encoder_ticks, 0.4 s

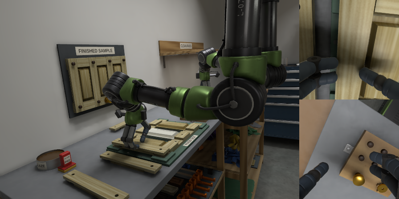R joints 32 -9 121 -16 -75 -157, 388 -443 92, 0 0 -100, -56 83 0, 65, tips 0 -42 146, 12 40 147, -12 40 147. L joints 1 -5 106 41 -98 96, 431 151 24, 1 -1 -100, 0 -100 1, 29, tips 0 22 128, 12 -23 131, -12 -23 131. Torso joints 716. Base. Camera 3 678 320, 56 -81 -19, -83 -55 -9
2407,1949,3422,1868,1194,267,65,0,-42,146,12,40,147,-12,40,147,2055,1989,3251,2516,933,3138,29,0,22,128,12,-23,131,-12,-23,131,716,0,0,2048

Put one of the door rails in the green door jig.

2407,1949,3422,1868,1194,267,65,0,-42,146,12,41,147,-12,41,147,2053,1991,3246,2515,937,3138,14,0,0,113,12,-4,121,-12,-4,121,716,0,0,2048
